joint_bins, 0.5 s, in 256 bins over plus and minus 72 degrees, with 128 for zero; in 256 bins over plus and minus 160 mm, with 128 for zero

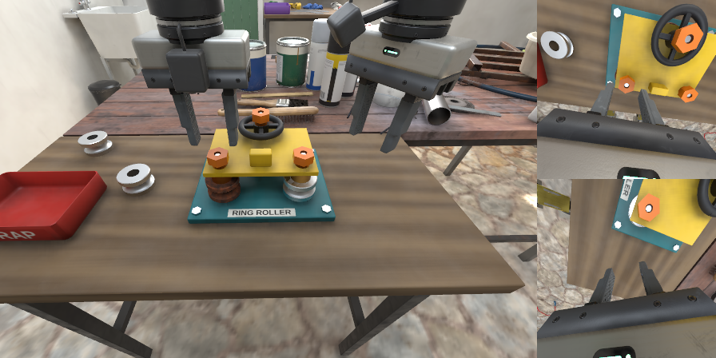R joints 143 33 -125 105 -49 81 111, 394 -148 934, 0 0 -100, 83 56 0, 44. L joints 144 20 -124 101 -42 76 -124, 390 77 934, 0 0 -100, -3 -100 0, 44. Torso joints 221. Base. Head 0 43. Camera 123 0 1100, 73 0 -68, 0 -100 0

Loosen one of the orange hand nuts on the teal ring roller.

128 128 128 128 128 128 128 102 124 127 125 132 125 121 136 95 128 128 128 128 128 128
